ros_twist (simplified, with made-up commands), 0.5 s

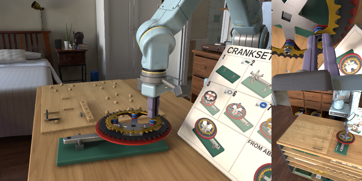R 572 191 920, 1 -1 -100, -84 -55 0, 9. Base. Camera 822 714 1156, -34 -89 -29, -93 35 1

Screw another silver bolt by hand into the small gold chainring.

twist: {linear: {x: 0.000, y: -0.007, z: -0.002}, angular: {x: 0.00, y: 0.00, z: -1.82}}
gripper: {position: 0.007}
cmd_vel: {linear: {x: 0.000, y: 0.000}, angular: {z: 0.000}}
